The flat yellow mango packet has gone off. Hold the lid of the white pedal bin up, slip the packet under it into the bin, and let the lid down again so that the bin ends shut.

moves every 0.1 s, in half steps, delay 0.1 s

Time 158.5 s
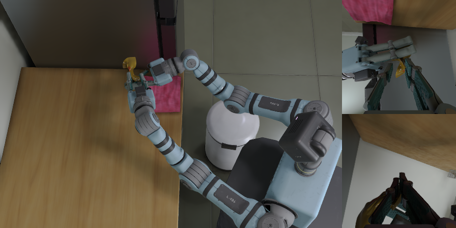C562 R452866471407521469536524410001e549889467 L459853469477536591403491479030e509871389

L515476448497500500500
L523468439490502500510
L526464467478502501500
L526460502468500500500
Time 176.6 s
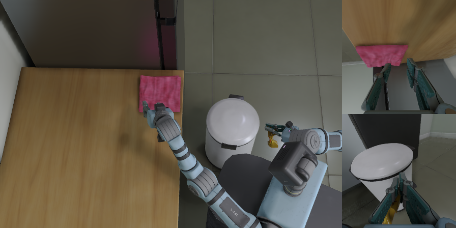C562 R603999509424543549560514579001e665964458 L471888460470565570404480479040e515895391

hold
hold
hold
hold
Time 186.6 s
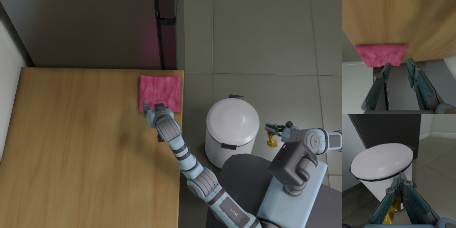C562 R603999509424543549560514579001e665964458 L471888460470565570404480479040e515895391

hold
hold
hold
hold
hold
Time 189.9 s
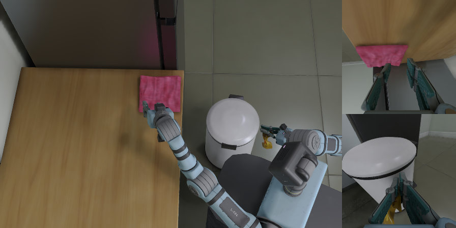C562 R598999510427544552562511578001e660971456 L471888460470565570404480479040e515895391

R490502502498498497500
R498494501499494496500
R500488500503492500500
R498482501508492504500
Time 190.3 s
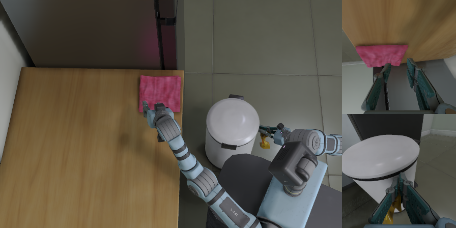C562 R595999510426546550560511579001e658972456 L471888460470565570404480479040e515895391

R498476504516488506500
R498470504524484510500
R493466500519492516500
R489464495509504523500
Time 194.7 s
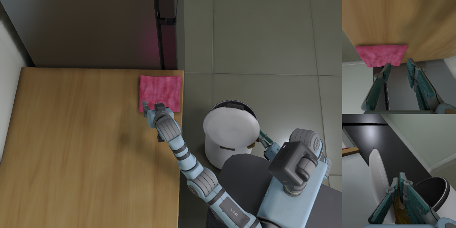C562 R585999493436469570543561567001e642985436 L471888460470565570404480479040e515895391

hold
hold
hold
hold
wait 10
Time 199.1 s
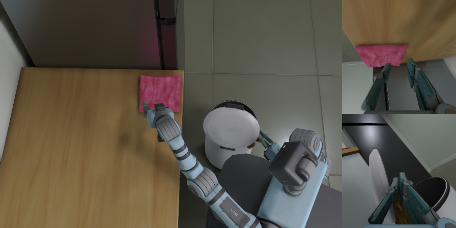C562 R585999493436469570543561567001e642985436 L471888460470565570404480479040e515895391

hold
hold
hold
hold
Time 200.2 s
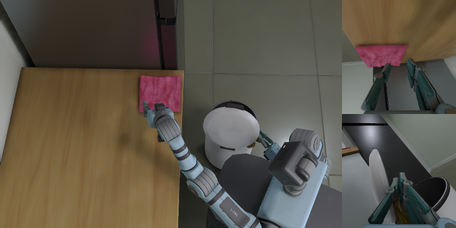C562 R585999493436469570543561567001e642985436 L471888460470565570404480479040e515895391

hold
hold
hold
hold
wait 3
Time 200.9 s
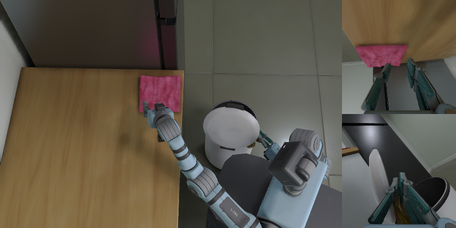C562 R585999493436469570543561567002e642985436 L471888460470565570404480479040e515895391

hold
hold
hold
hold
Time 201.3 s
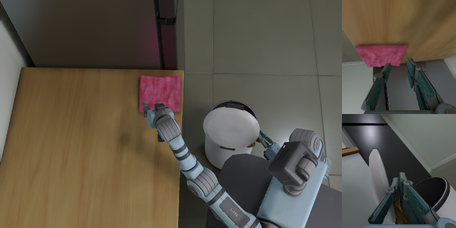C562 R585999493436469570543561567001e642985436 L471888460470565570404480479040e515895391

hold
hold
hold
hold
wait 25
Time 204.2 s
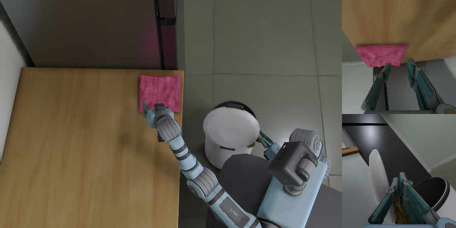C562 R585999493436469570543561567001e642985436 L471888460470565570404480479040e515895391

hold
hold
hold
hold
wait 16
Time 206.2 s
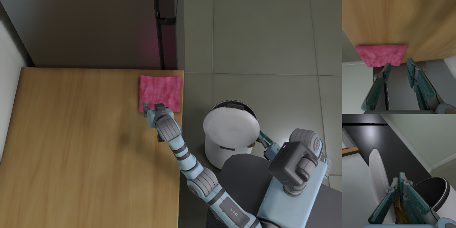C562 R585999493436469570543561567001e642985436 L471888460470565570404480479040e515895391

hold
hold
hold
hold
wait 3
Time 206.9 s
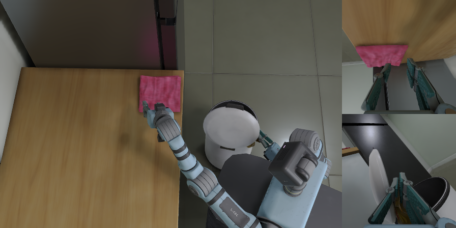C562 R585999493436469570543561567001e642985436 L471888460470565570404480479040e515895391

hold
hold
hold
hold
hold
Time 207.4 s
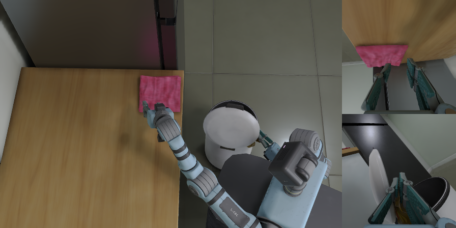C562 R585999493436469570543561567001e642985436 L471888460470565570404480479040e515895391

hold
hold
hold
hold
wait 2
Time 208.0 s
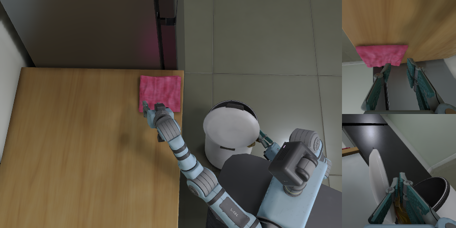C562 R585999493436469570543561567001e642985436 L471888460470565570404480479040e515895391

hold
hold
hold
hold
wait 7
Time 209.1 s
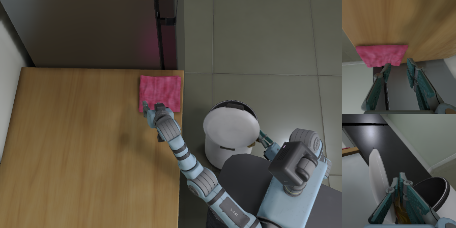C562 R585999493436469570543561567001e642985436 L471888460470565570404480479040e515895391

hold
hold
hold
hold
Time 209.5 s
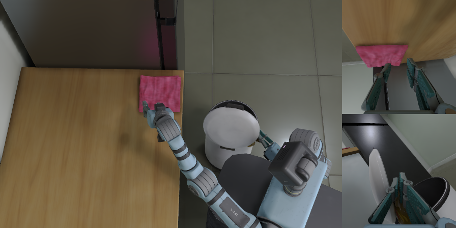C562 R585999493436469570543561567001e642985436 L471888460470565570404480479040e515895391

hold
hold
hold
hold
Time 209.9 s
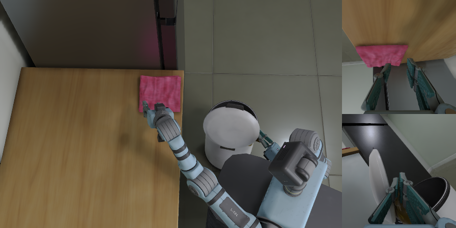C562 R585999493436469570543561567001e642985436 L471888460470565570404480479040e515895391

hold
hold
hold
hold
hold
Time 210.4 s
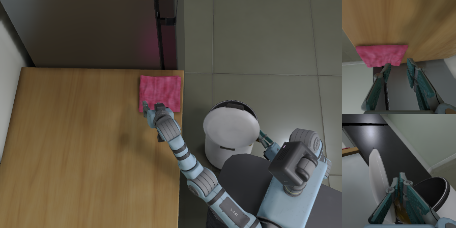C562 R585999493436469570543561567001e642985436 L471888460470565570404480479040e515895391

hold
hold
hold
hold
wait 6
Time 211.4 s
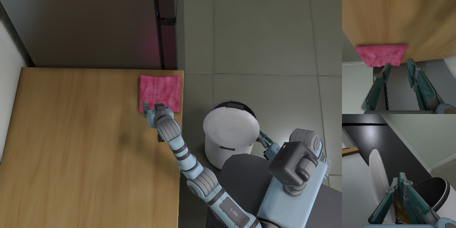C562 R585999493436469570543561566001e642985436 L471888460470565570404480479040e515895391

hold
hold
hold
hold
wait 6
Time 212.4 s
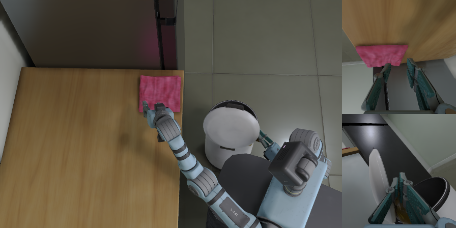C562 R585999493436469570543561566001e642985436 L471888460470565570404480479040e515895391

hold
hold
hold
hold
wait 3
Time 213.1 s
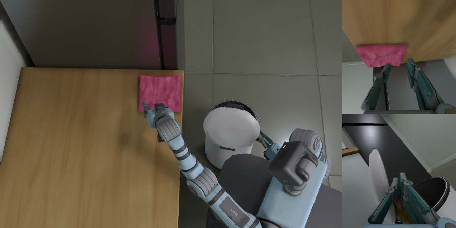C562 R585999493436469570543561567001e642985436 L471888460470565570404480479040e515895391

hold
hold
hold
hold
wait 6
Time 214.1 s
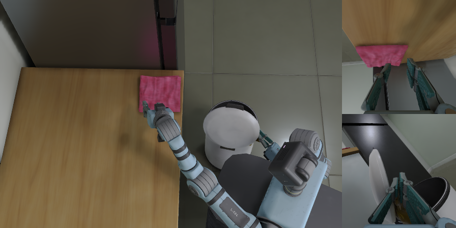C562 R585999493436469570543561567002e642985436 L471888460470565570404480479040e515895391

hold
hold
hold
hold
hold
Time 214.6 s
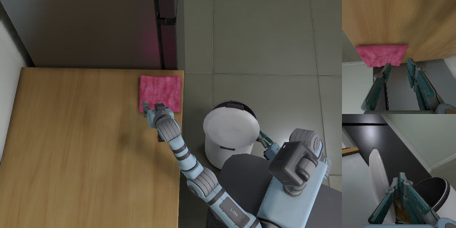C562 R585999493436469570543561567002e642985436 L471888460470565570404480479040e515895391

hold
hold
hold
hold
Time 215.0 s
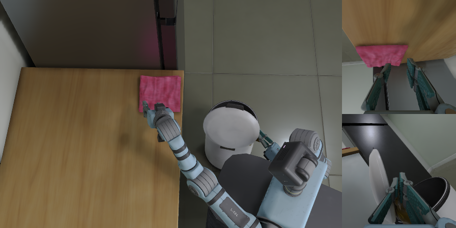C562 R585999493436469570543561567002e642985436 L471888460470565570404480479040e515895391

hold
hold
hold
hold
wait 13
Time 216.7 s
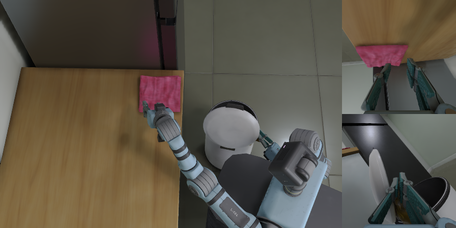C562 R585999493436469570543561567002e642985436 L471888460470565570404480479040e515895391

hold
hold
hold
hold
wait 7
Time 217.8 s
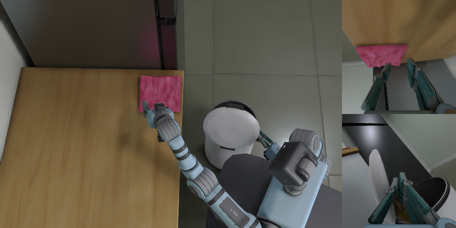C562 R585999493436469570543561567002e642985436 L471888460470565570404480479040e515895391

hold
hold
hold
hold
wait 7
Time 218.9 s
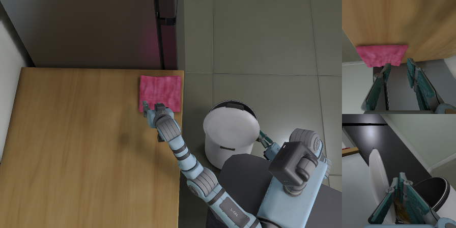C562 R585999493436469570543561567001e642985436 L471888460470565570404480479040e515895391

hold
hold
hold
hold
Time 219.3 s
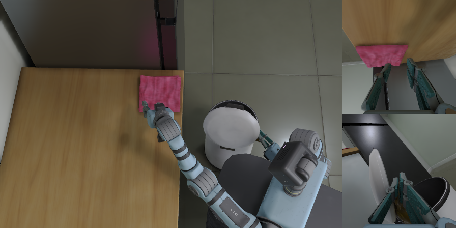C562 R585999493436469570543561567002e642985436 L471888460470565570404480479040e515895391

hold
hold
hold
hold
hold
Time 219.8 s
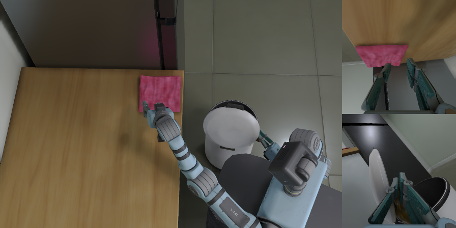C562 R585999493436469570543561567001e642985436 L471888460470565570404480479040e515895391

hold
hold
hold
hold
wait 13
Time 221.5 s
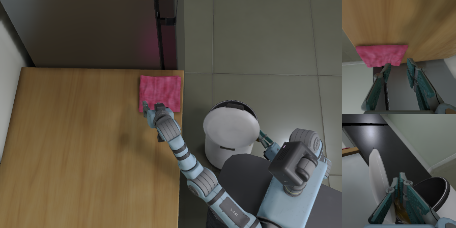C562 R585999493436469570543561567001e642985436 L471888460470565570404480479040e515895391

hold
hold
hold
hold
hold
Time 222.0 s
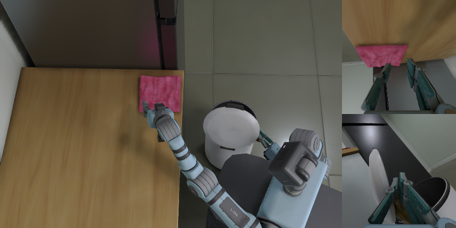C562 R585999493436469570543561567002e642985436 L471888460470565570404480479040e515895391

hold
hold
R496494512506492498500
R492488527512484496500
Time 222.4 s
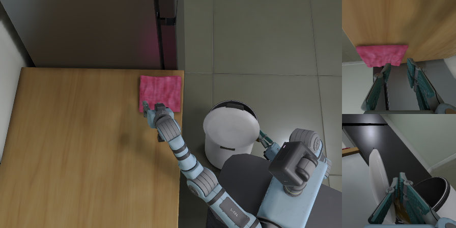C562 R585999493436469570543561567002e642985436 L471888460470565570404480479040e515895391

R487482541519474492500
R482480547522466489500
R476480549521462488500
R471482545517462486500
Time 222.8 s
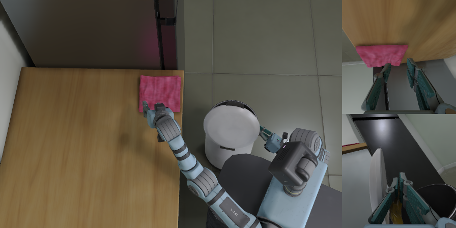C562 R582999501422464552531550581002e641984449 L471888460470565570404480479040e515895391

R468486542516462481500
R467490540514462478500
R469496539513464474500
R470502541514468471500
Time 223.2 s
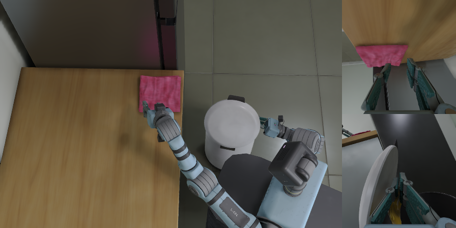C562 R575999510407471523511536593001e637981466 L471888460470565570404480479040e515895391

R470506541514472468500
R470506541516474467500
R477506536515482470500
R484506529511488478500
